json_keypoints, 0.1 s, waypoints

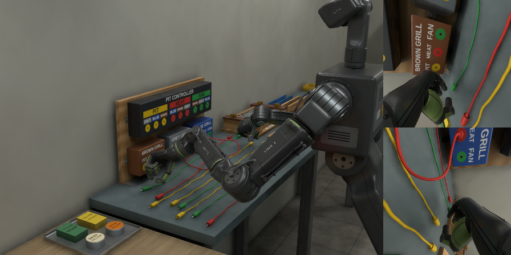R 524 -369 36, -1 -70 -71, 100 -3 1, 9, tips 17 30 106, 18 64 107, 6 44 74, -10 40 66, -21 39 59. L 595 283 39, 16 61 -77, -97 23 -2, 8, tips 18 -30 107, 18 -64 108, 6 -43 74, -9 -40 66, -21 -39 60. Base. Camera -276 1438 653, 50 -82 -28, -85 -52 0
{"right": {"points": [525.9, -284.6, 121.8, 509.8, -368.3, 36.2, 538.5, -369.0, 36.3], "thumb": [17.3, 30.1, 106.4], "index": [17.6, 64.3, 107.4], "middle": [6.4, 43.5, 74.2], "ring": [-9.5, 40.5, 65.7], "little": [-20.9, 39.5, 59.2]}, "left": {"points": [575.8, 209.5, 132.2, 581.6, 286.1, 38.9, 609.3, 279.4, 39.5], "thumb": [17.8, -30.2, 106.6], "index": [17.7, -64.0, 107.9], "middle": [6.1, -43.3, 74.0], "ring": [-9.5, -40.3, 66.4], "little": [-21.2, -39.0, 59.5]}, "base": [0.0, 0.0, 0.000]}

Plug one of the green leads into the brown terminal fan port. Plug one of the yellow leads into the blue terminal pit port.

{"right": {"points": [525.5, -284.5, 122.1, 509.1, -368.2, 36.4, 538.5, -369.0, 36.6], "thumb": [17.3, 29.9, 106.3], "index": [17.2, 64.7, 107.4], "middle": [6.3, 43.6, 74.4], "ring": [-9.5, 39.8, 65.5], "little": [-21.2, 39.1, 59.3]}, "left": {"points": [585.9, 200.6, 125.3, 596.0, 284.9, 39.2, 623.6, 277.2, 39.6], "thumb": [17.3, -30.2, 107.1], "index": [17.4, -64.5, 108.0], "middle": [5.8, -43.2, 73.3], "ring": [-9.5, -40.3, 66.5], "little": [-20.7, -39.4, 59.3]}}
